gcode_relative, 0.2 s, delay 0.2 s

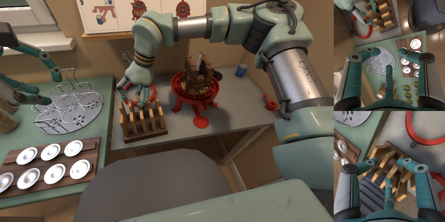R 477 35 155, -2 34 -94, 5 -94 -34, 48, tips 0 -37 147, 26 13 148, -27 14 148. L 366 205 328, 21 -24 -95, -96 -25 -15, 48, tips 0 32 146, 28 -16 147, -28 -16 147. Base. Head -11 51. Camera 100 -13 523, 61 -12 -78, -19 -98 0

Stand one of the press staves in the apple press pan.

T1 G91 G1 X3.0 Y-1.9 Z43.2 A-0.1 B0.1 C5.6 S33.2
T2 G91 G1 X0.0 Y0.0 Z0.0 A0.0 B0.0 C0.0 S47.5
